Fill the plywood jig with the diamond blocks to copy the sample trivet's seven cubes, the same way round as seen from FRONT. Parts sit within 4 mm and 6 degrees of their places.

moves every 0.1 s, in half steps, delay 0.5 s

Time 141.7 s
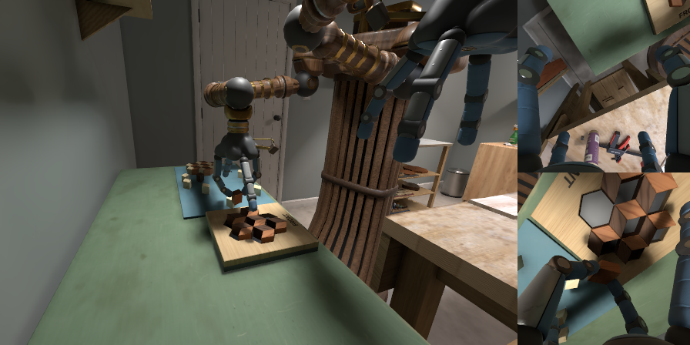C517 R485564419500600500407500464026t500477679i637500665m500523678r363500664e455494520 L560507331500600500440500580195t500610679i610500679m500390679r390500679e527451429

R548510489500526500500e522512471
R536514492498518499500e516508479
R521514496498512499500
R509508502
hold
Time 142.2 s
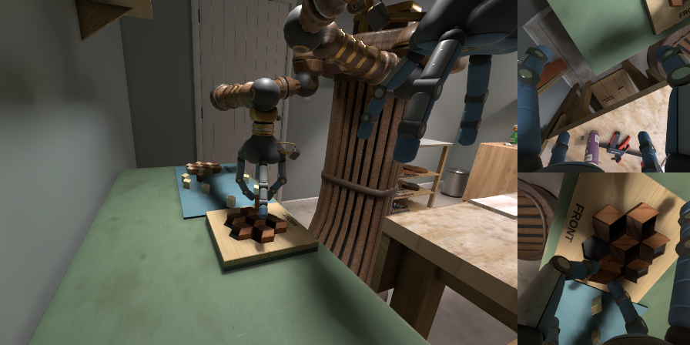C517 R503564414500600500400500498026t500477679i637500665m500523678r363500664e461497510 L560507331500600500440500580195t500610679i610500679m500390679r390500679e527452429

hold
hold
R500502503
R498508503501502498500
R495516504
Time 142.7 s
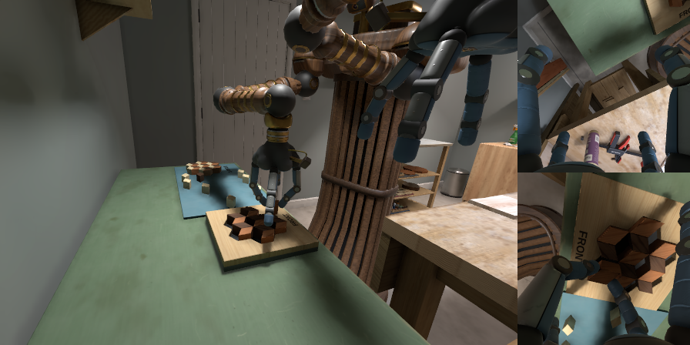C517 R511568412500600500401500514026t500477679i637500665m500523678r363500664e465499505 L560507331500600500440500580195t500610679i610500679m500390679r390500679e527452429

R496520502
R499524502
R500524503
R503522502
R504518501
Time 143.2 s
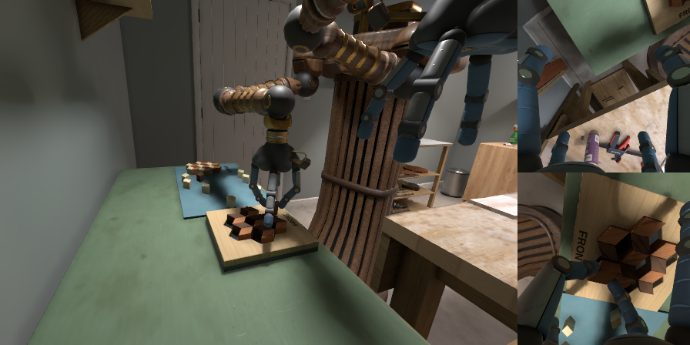C517 R511569412501600500401501515026t500477679i637500665m500523678r363500664e465500506 L560507331500600500440500580195t500610679i610500679m500390679r390500679e527452429

R504512501
R503508502m500499500
Rt500501500
Rt500499500m500501500
Rt500498500
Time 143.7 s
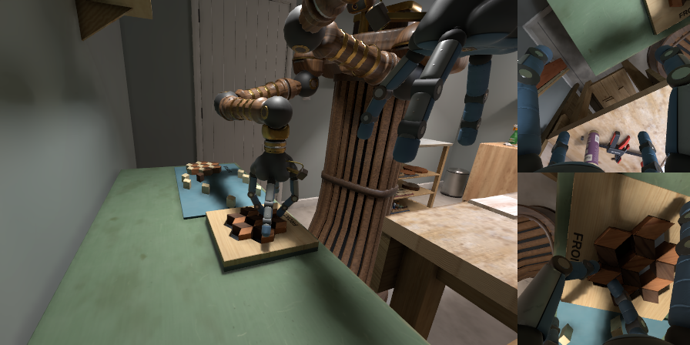C517 R510576412501600500401501515026t500477679i637500665m500523678r363500664e466504506 L560507331500600500440500580195t500610679i610500679m500390679r390500679e527452429

Rt500497500m500502500
hold
Ri501500500r499500500
Ri505500496m500501500r496500497
Ri506500495m500501500r494500495
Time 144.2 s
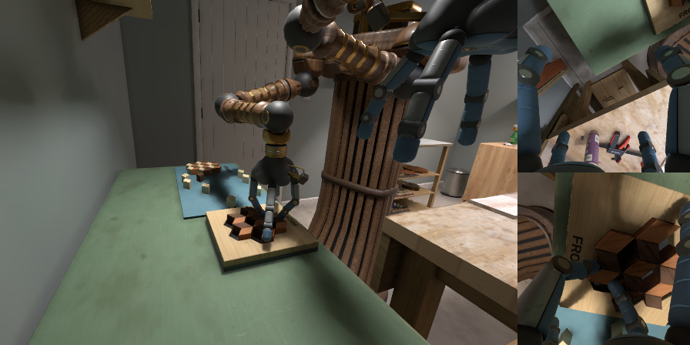C517 R511578411501600500401501515028t500476679i637500665m500524679r363500664e466505506 L560507331500600500440500580195t500610679i610500679m500390679r390500679e527452429

Rr495500496
Rr492500493
Rt500499500i505500496r495500496
Ri505500496r498500498
R500494503t500498500i505500496m500503500
R500474503t500498500r498500498e497484498
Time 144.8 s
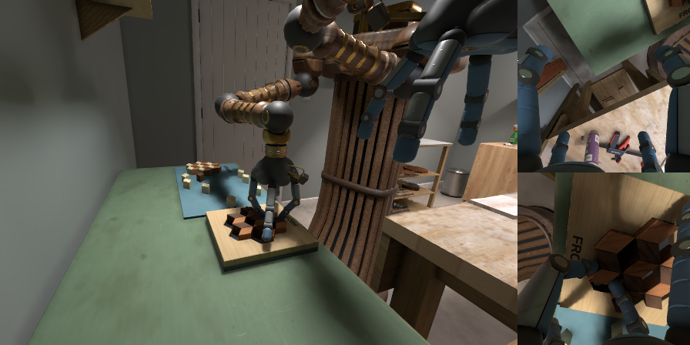C517 R511578411501600500401501515032t500474679i639500664m500526679r361500664e466505506 L560507331500600500440500580195t500610679i610500679m500390679r390500679e527452429

R499456504t500498500e493474500
R496456515500496500500
R493468530500490500500
R485484556500480500500
R479494579500474500500e462500564
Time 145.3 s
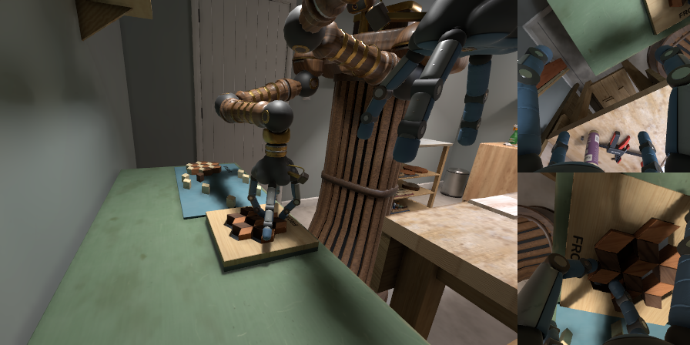C517 R511577411501600500401501515035t500472679i645500659m500527679r357500660e466505506 L560507331500600500440500580195t500610679i610500679m500390679r390500679e527452429

R476500589500470500500e461500573
R476500592500468500500e463500577
R477500595503468500500e466500579
R475498594503468500500e469500582
R476498592503468500500e472494581
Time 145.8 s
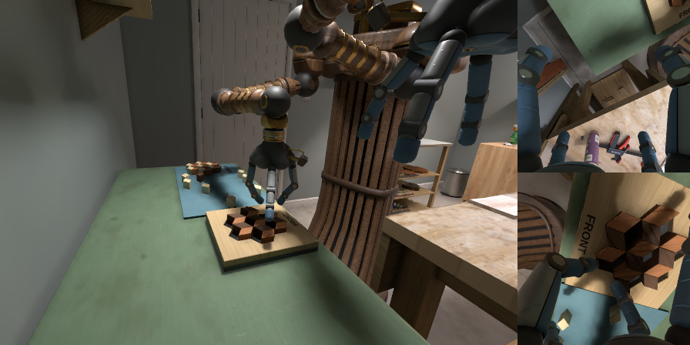C517 R509569420501600500400501504039t500471679i646500658m500529679r356500660e461500511 L560507331500600500440500580195t500610679i610500679m500390679r390500679e527452429

R476500592503468500500e475494584
R475500594502468501500e480494587
R477500595502468501500e483492590
R476498592503470500500e486490592
R476500592503470500500e491492596
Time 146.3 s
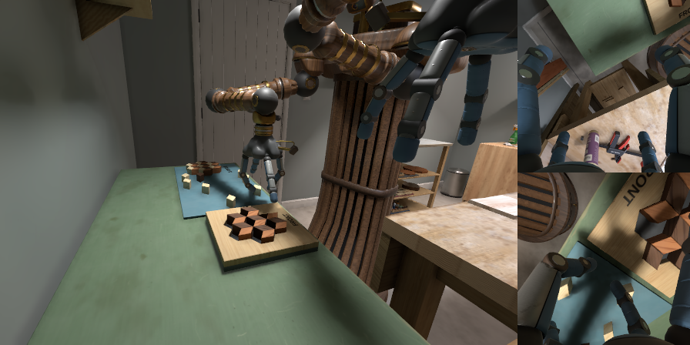C517 R502569446501600499404500473039t500471679i646500658m500529679r356500660e451500534 L560507332500600500440500580195t500610679i610500679m500390679r390500679e527451429

R476500592502468501500e495486596
R476500592502468501500e500484597
R476500592503468500500e506484599
R477502590503470500500e511486603
R481508583503472500500e515486591
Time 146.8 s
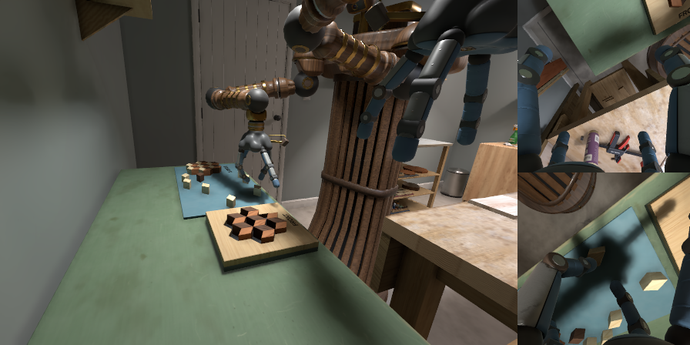C517 R495569471500600499417500445039t500471679i646500658m500529679r356500660e445498560 L560507332500600500440500580195t500610679i610500679m500390679r390500679e527452429

R483514572502476501500e517490580
R487514550502482501500e514494555
R493514530501490498500e509498534
R499508512
R500500503502500501500
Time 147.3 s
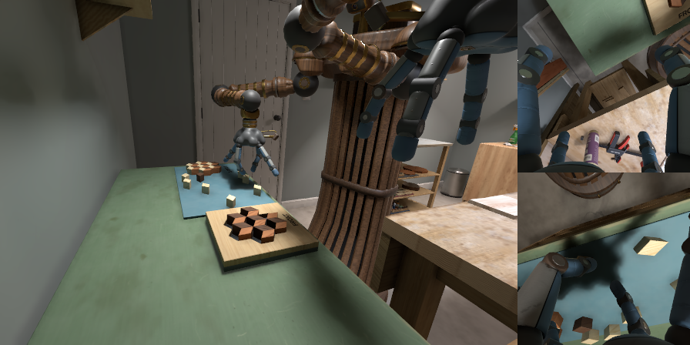C517 R488570497500600499438499422039t500471679i646500658m500529679r356500660e446494590 L560507332500600500440500580195t500610679i610500679m500390679r390500679e527451429

hold
hold
hold
hold
R503500500
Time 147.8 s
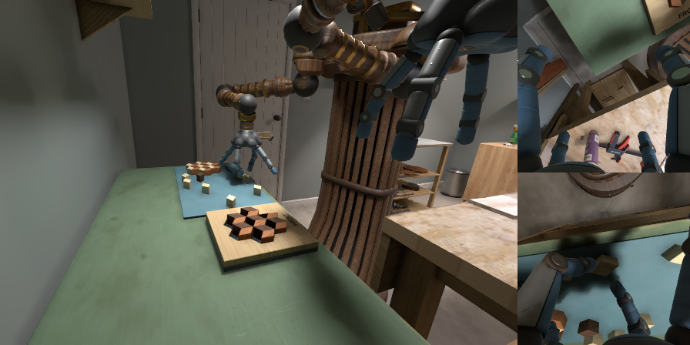C517 R485573507501600500447500415039t500471679i646500658m500529679r356500660e450492604 L560507332500600500440500580195t500610679i610500679m500390679r390500679e527452429

R504500498
hold
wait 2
R502506501500498500500
R502514501
R502520501
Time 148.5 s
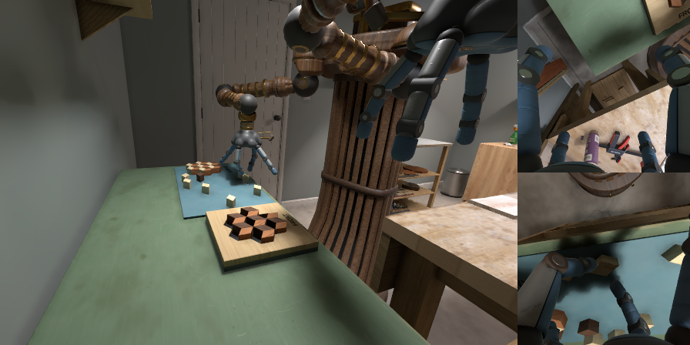C517 R485573506500600500447500415039t500471679i646500658m500529679r356500660e450492603 L560507332500600500440500580195t500610679i610500679m500390679r390500679e527452429

R503522500
R503516500
R503508500
hold
hold
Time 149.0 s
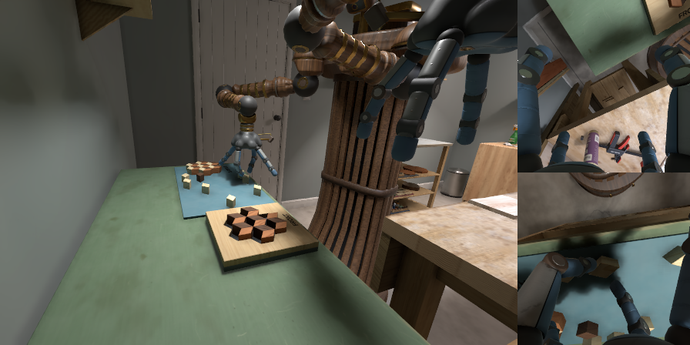C517 R485575506500600500448500415039t500471679i646500658m500529679r356500660e450493604 L560507332500600500440500580195t500610679i610500679m500390679r390500679e527452429

hold
Rt500505500m500495500r498500498
hold
Rt500505500m500495500
Rt500505500m500494500
Rt500502499m500497499
Rt500506497i497500503m500491495r499500499
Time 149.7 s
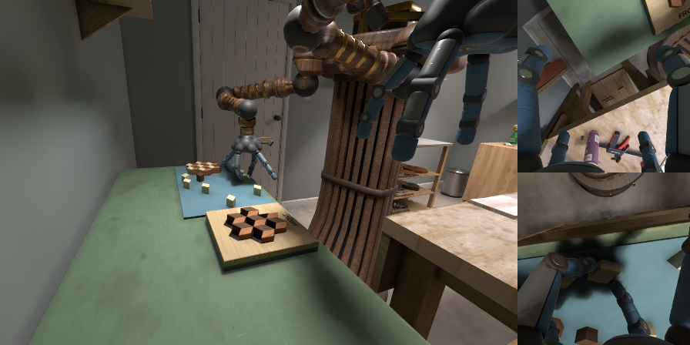C517 R485579506500600500448500415039t500471679i646500658m500529679r356500660e450495603 L560507332500600500440500580195t500610679i610500679m500390679r390500679e527452429

Rt500510494i493500506m500485491r503500502
Rt500512494i493500506m500483491r507500505
R502492501i492500506r508500506
R502480501i492500506r505500503
R503466500i492500506r501500501
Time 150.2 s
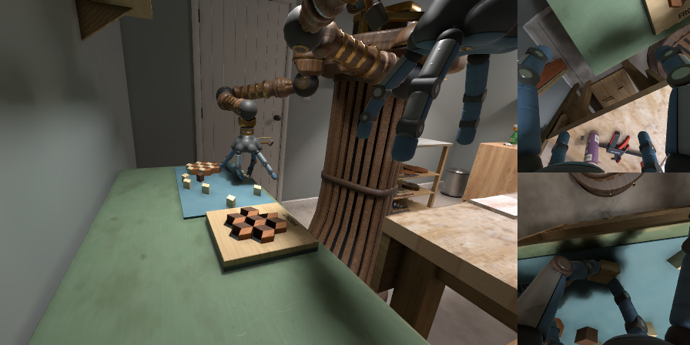C517 R485579506500600500448500415026t500477679i646500658m500523680r357500660e450495603 L560507332500600500440500580195t500610679i610500679m500390679r390500679e527452429

R503454500i492500505r499500499
R503454492i492500505r498500499
R503462480i493500504
R504470455500502500500i492500504e482484447
R505478429e478490416
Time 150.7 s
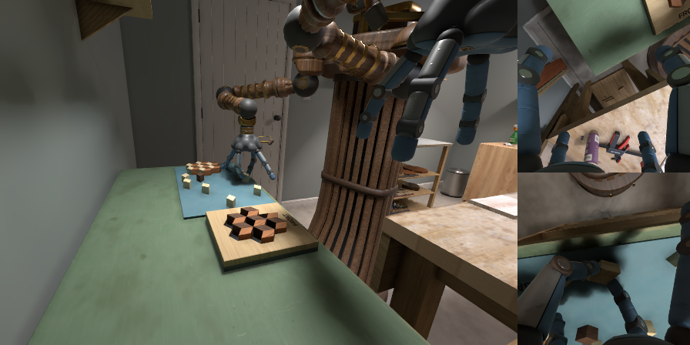C517 R485577507500600500448500415024t500478678i636500666m499521678r371500671e450494604 L560507332500600500440500580195t500610679i610500679m500390679r390500679e527452429

R505486409500502500500i494500503e478500399
R507492403500504500500i494500503e484506391
R509496402500504500500e489508394
R507498403499504502500e494506401
R507498403499504502500e499506404
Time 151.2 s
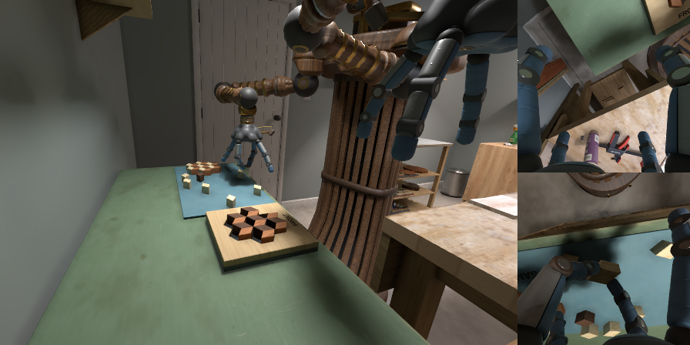C517 R486566501500600500447500415024t500478678i624500673m499521678r372500672e447489598 L560507332500600500440500580195t500610679i610500679m500390679r390500679e527452429

R507498403497504500500e505506406
R506498402e511506406
R505498404499504502500e514502408
R505498404e517498410
R505498404496504502500e521500416
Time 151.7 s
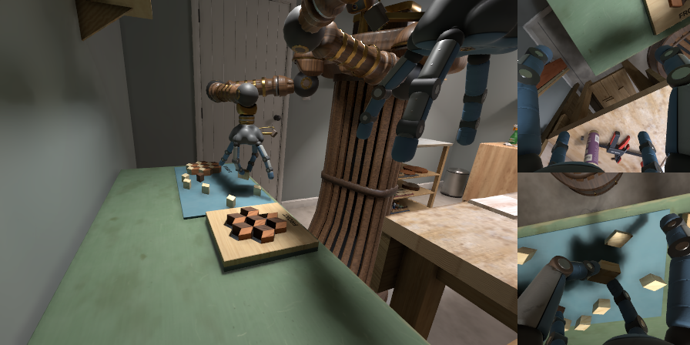C517 R487564475500600501445501417023t500478678i616500677m499521678r372500672e444489569 L560507332500600500440500580195t500610679i610500679m500390679r390500679e527452429

R505498404496504502500e525504416
R505498404e529504417
R505502409497504500500e533504420
R504508418e533506430
R501514436498502503500e528508446
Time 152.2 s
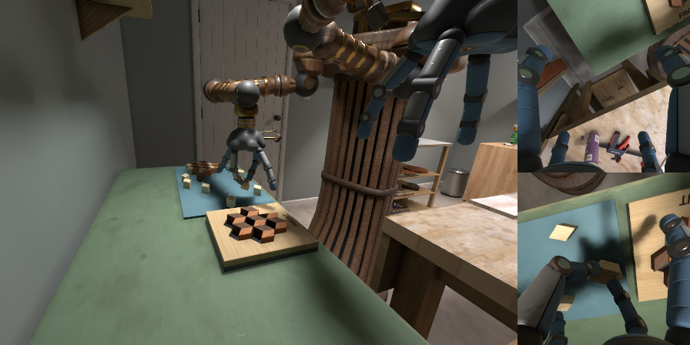C517 R488564447501600501442502419023t500478678i616500677m499521678r372500672e447489542 L560507332500600500440500580195t500610679i610500679m500390679r390500679e527451429

R500514460
R500510480
hold
hold
hold
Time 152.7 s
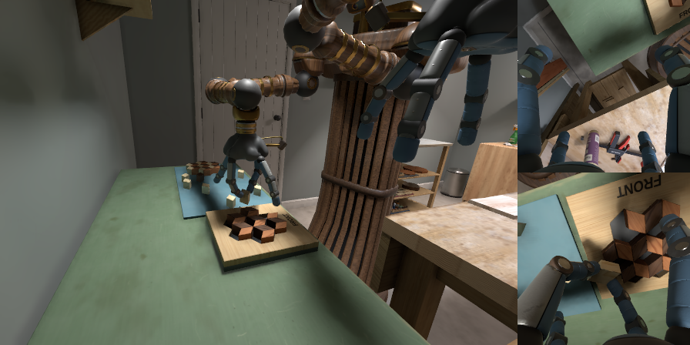C517 R490565421501600501439502421023t500478678i616500677m499521678r372500672e455490519 L560507331500600500440500580195t500610679i610500679m500390679r390500679e527451429

hold
hold
hold
R499498504
hold
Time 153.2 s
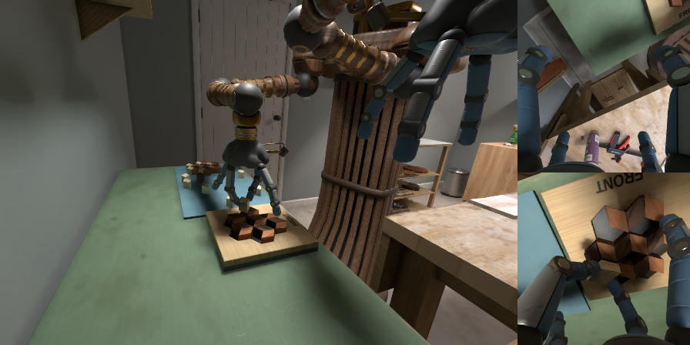C517 R490567414500600500438500421023t500478678i616500677m499521678r372500672e458490514 L560507331500600500440500580195t500610679i610500679m500390679r390500679e527452429

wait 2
R500502503
R499506502500500497500t500511494m501485492
R498508503500498497500
R498508503
R499508502
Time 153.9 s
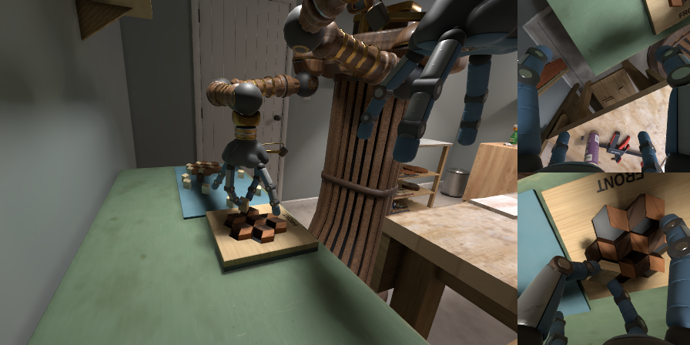C517 R489567415500600500438500421023t500478678i616500677m499521678r372500672e458491514 L560507331500600500440500580195t500610679i610500679m500390679r390500679e527452429

R502508501
R503510502
R503510500
R503508500
R502508501
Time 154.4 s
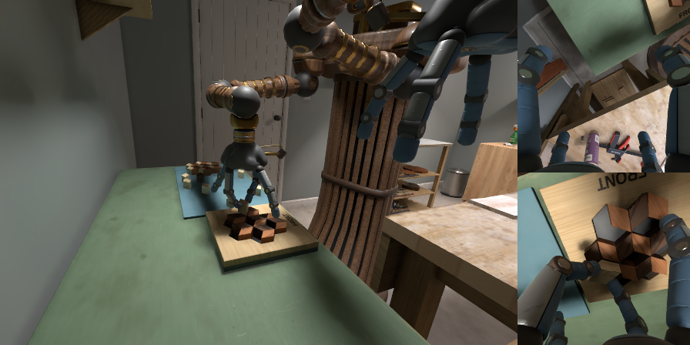C517 R489570415501600500439501421023t500478678i616500677m500521678r372500672e458492514 L560507331500600500440500580195t500610679i610500679m500390679r390500679e527452429

R502508501
R502506501
Rt500510495m500486493r499500499
R502500504t500505498m500494497r499500500
Rt500499500m500501500
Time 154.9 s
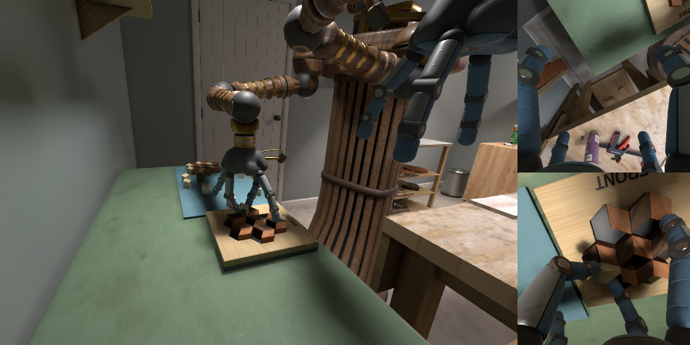C517 R489573414501600500439501421023t500478678i616500677m500521678r372500672e458494514 L560507331500600500440500580195t500610679i610500679m500390679r390500679e527452429

Rr499500499
Rt500498500m500501500
Rt500498500m500502500
Rt500497499m500503499
Rt500498500i505500497r498500499
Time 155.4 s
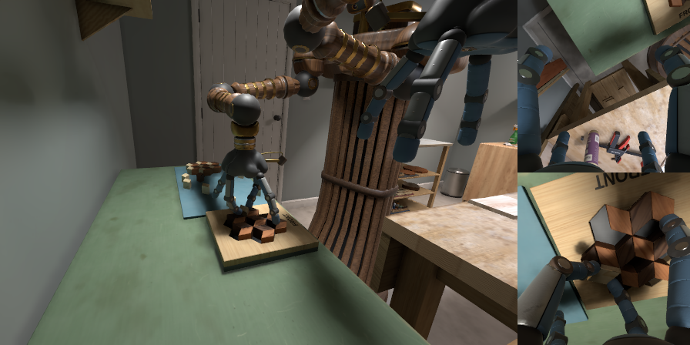C517 R489574414501600500439501421025t500478678i616500677m500522678r373500673e459495514 L560507331500600500440500580195t500610679i610500679m500390679r390500679e527452429

Rt500498500i517500491m500502500r489500493
Ri520500488m500502501r487500491
Ri516500490r487500490
Ri514500490r491500493
Ri510500492
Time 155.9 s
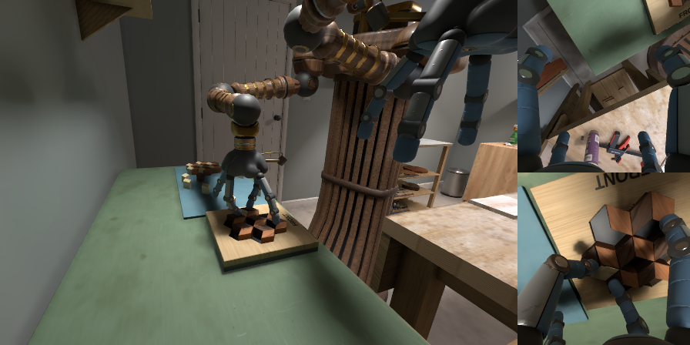C517 R489574414501600500439501421031t500474678i616500677m500525678r372500672e459495514 L560507331500600500440500580195t500610679i610500679m500390679r390500679e527452429

Rt500498500i507500494m500502500r496500496
R502488511
R504476525i502500498r496500496e489484514
R509472552500498500500r497500497
R513478580500496500500
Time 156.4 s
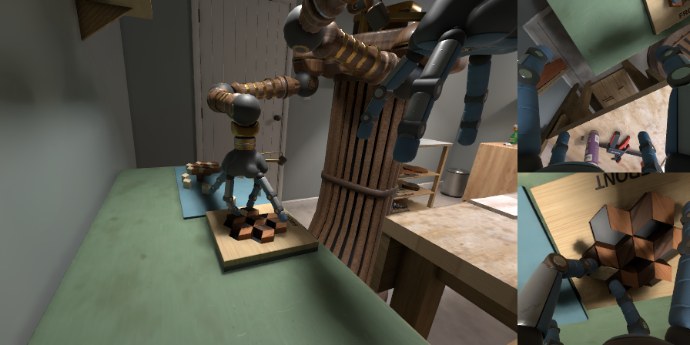C517 R489574414501600500439501421035t500473678i641500662m500527679r358500661e459495514 L560507331500600500440500580195t500610679i610500679m500390679r390500679e527452429

R517486595500494500500
R516494599501494498500r497500497e472500571
R517498600503496500500
R517500600503496500500r497500497
R517502600501494498500r497500497
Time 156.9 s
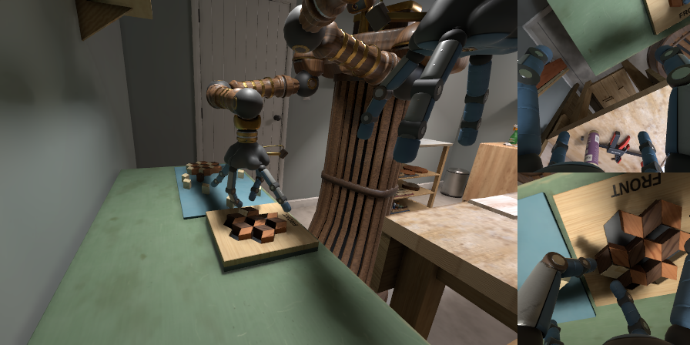C517 R491570422501600500440500420038t500471678i645500658m500529679r358500661e456492519 L560507331500600500440500580195t500610679i610500679m500390679r390500679e527451429

R517502600501494498500r494500495e484502575
R517508595503496500500
R515512586503496500500r493500493
R512514564503496500500r497500497
R507514540r498500498
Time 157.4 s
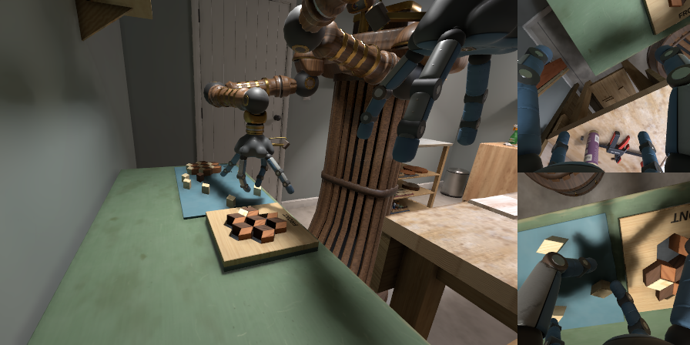C517 R495569449500600499444499417038t500471678i646500658m500529679r360500663e448493540 L560507332500600500440500580195t500610679i610500679m500390679r390500679e527451429

R504510521
Rr495500496
R502500501
Rr498500498
hold
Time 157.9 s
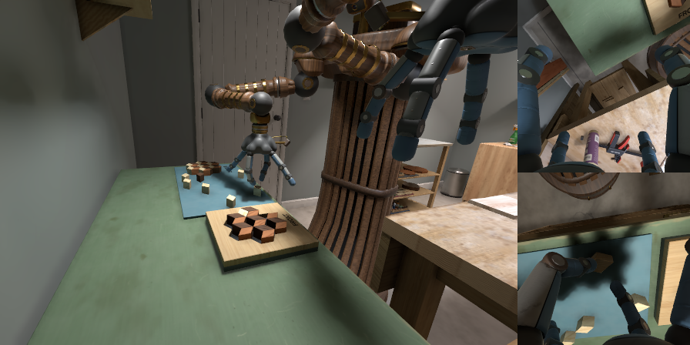C517 R499572471500600499448499415038t500471678i646500658m500529679r357500660e445494559 L560507332500600500440500580195t500610679i610500679m500390679r390500679e527452429

R500506500
R500514500
R500520500
R502524501e502508497
R502518501
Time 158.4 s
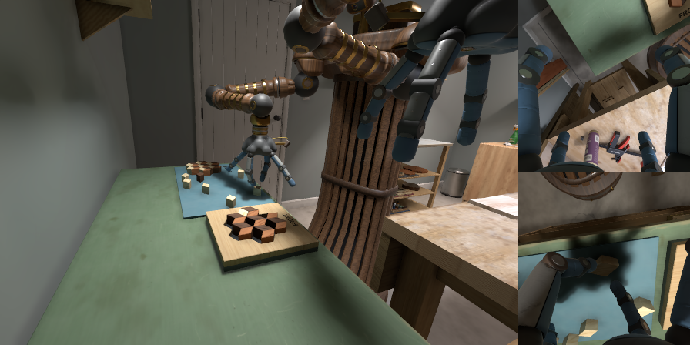C517 R499573473500600500448500415038t500471678i646500658m500529679r353500657e445495561 L560507332500600500440500580195t500610679i610500679m500390679r390500679e527452429

R503510500
R502504501
hold
hold
hold
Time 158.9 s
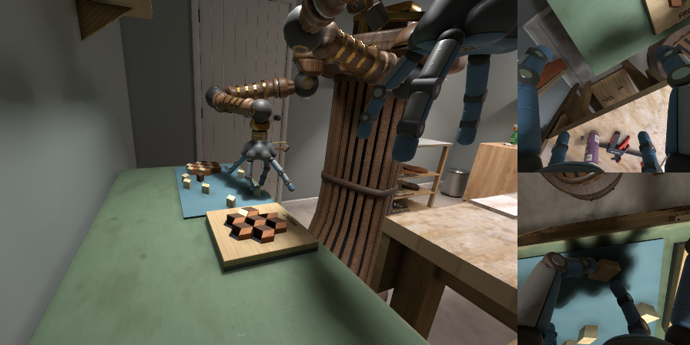C517 R499578473500600500448500415038t500471678i646500658m500529679r353500657e445497561 L560507332500600500440500580195t500610679i610500679m500390679r390500679e527452429

Rt500506500m500496500
Rt500509500
Rt500504500m500496500
Rt500504500m500495500
Rm500495500
Rt500501500m500499500
Rt500504497i498500502m500493496r503500503
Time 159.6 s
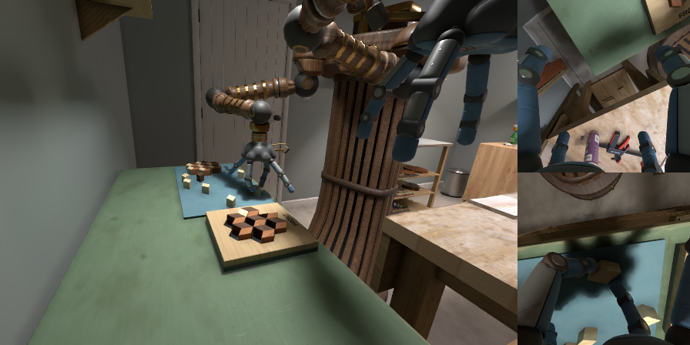C517 R499579473500600500448500415037t500472678i646500658m500529679r353500657e445498561 L560507332500600500440500580195t500610679i610500679m500390679r390500679e527452429

Rt500508495i494500505m500487492r507500506
Rt500511494i492500506m500483491r507500506
Ri492500506r508500506
R502490501i492500506r508500506
R502478501i492500505r508500506
R502464501i492500505r508500505
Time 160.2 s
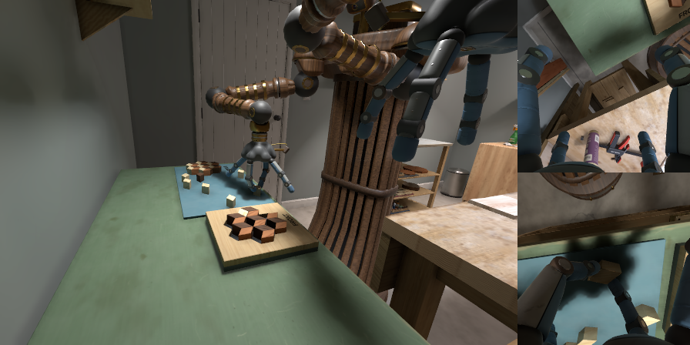C517 R499579473500600500448500415026t500478679i645500658m500524679r354500657e445498561 L560507332500600500440500580195t500610679i610500679m500390679r390500679e527452429

R503452500i492500505r508500505
R502454491i492500504r508500505
R500462477i492500504m500485492r508500505
R500472450500502500500i493500504r508500504e502482454
R499480422500504500500
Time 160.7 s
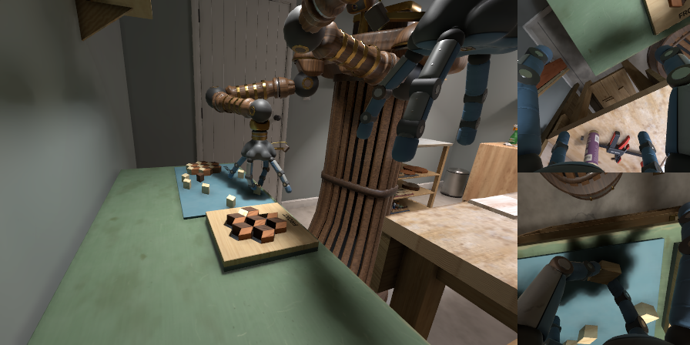C517 R499577473500600500448500415024t500479678i633500667m500522678r366500667e445497561 L560507332500600500440500580195t500610679i610500679m500390679r390500679e527452429

R496488405500504500500i496500503
R496494402500504500500i495500503r504500501
R496496402499506502500e522496414
R496496402499506502500e524496418
R496498402499504502500e528498419
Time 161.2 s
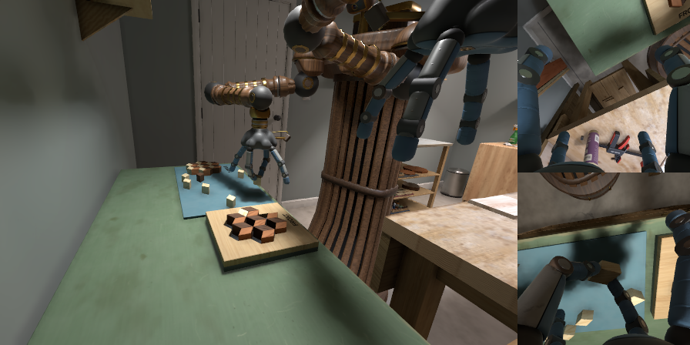C517 R499566467500600500447500415024t500479678i621500673m500522678r378500675e445491555 L560507332500600500440500580195t500610679i610500679m500390679r390500679e527452429

R494498401496504502500e533500420
R494498401496504502500e537500420
R494498401497504500500e540500423
R494504408497504500500e542502427
R494510418498504503500e544506431
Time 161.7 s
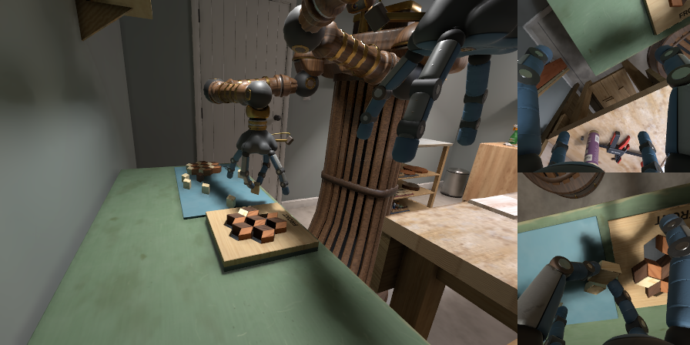C517 R497564439501600501443501418024t500479678i616500677m500522678r385500677e450490531 L560507332500600500440500580195t500610679i610500679m500390679r390500679e526452429

R497514438498504503500e537506448
R499514462
R498508483
R498502499
hold
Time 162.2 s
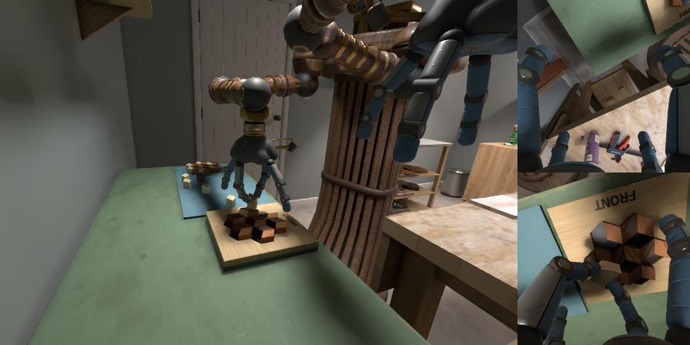C517 R496565411501600501440502420024t500479678i616500677m500522678r385500677e461489509 L560507331500600500440500580195t500610679i610500679m500390679r390500679e527452429

R499498504497500500500
hold
hold
R500502503
R498506503498498499500
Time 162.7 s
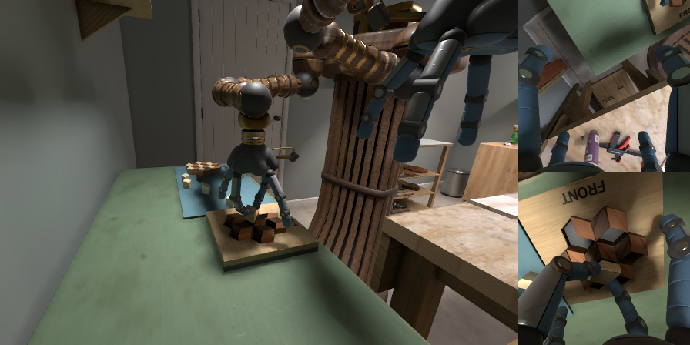C517 R495568401500600501438501421024t500479678i616500677m500522678r385500677e467490501 L560507331500600500440500580195t500610679i610500679m500390679r390500679e527452429

R498508503
R500510503501498498500
R500510503
R500510503
R500510503
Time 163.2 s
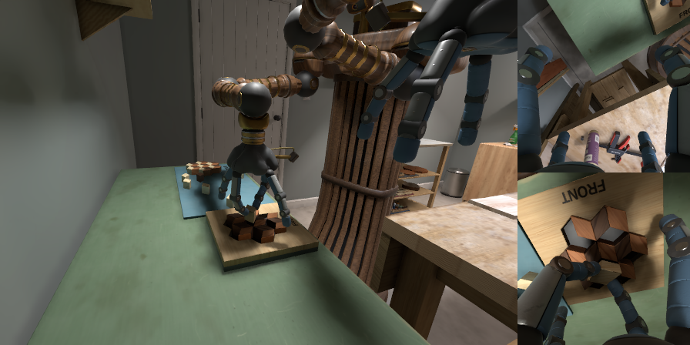C517 R495568401500600500438500421024t500479678i616500677m500522678r385500677e466490501 L560507331500600500440500580195t500610679i610500679m500390679r390500679e527452429

R500508503
R500508503
R500508503
R502506504
hold
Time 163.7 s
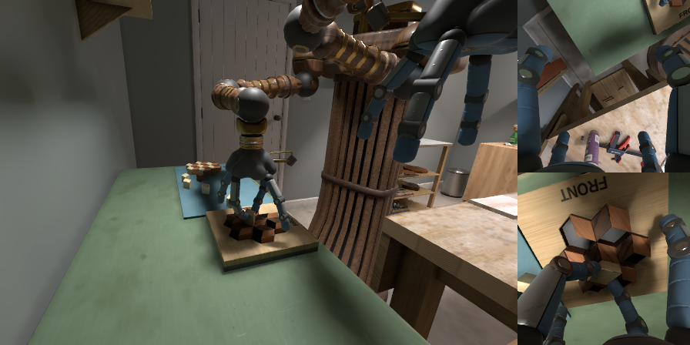C517 R494571401501600500440501420024t500479678i616500677m500522678r385500677e466492501 L560507331500600500440500580195t500610679i610500679m500390679r390500679e527452429

R500500503t500507497m500491496
Rt500501499m500498499
Rt500499500m500501500
Rt500498500m500501500
Rt500498500m500502500
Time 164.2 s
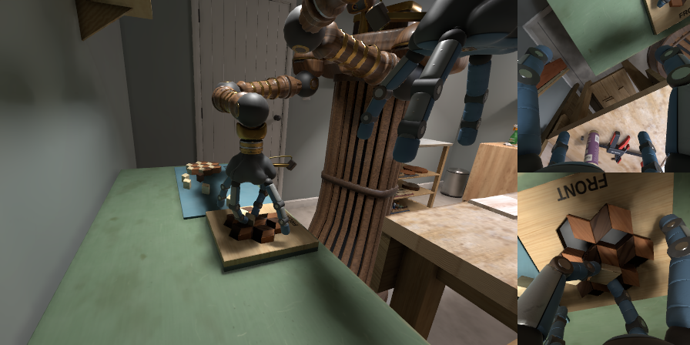C517 R495574401501600500440501420024t500479678i616500677m500522678r385500677e467494501 L560507331500600500440500580195t500610679i610500679m500390679r390500679e527452429

Rt500498500
Rt500498500i504500498m500502500r496500498
Rt500497500i516500491r483500491
Ri517500491m500502500r479500489
Ri517500490r483500490
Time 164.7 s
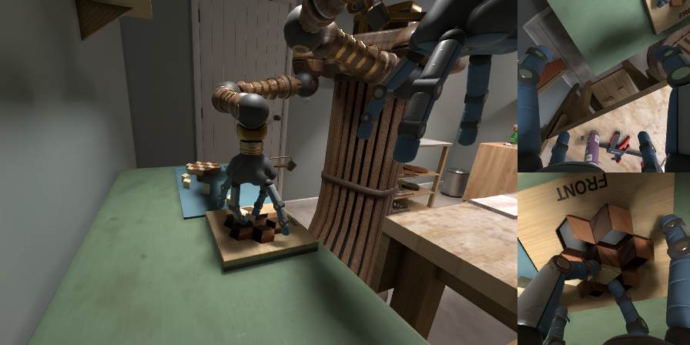C517 R494574401501600500440501420028t500477678i616500677m500524678r385500677e467494501 L560507331500600500440500580195t500610679i610500679m500390679r390500679e527452429

Ri515500489r486500490
Ri512500491r490500492
Ri508500493
R497492508t500498501i505500496m500502501r496500497
R491480518
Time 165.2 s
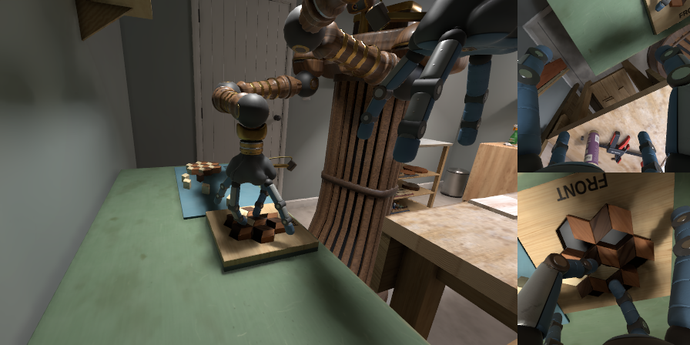C517 R494574401501600500440501420034t500473678i631500669m500527678r367500668e467494501 L560507331500600500440500580195t500610679i610500679m500390679r390500679e527452429

R478472536500496500500e476486532
R463476560500494500500t500499500m500501500r499500499e462486554
R450484577500492500500r498500498e456492569
R445494587500492500500e456500579
R444498588500492500500e458502586
